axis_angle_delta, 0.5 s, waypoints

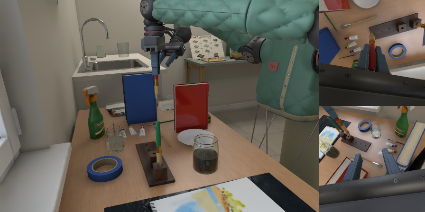R 681 -168 289, 70 45 -55, 51 -86 -4, 45. L 789 25 294, 1 0 -100, 60 80 0, 13. Base. Camera 1076 780 439, -34 -88 -32, -93 38 -4

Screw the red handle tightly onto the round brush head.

right position: 1.8 7.5 -1.5; rotation: 0.29 -0.86 0.42 9.9
left position: -2.4 -4.3 2.2; rotation: 0.00 0.00 1.00 60.4; gripper: 0.0
base: 0.0 0.0 0.0
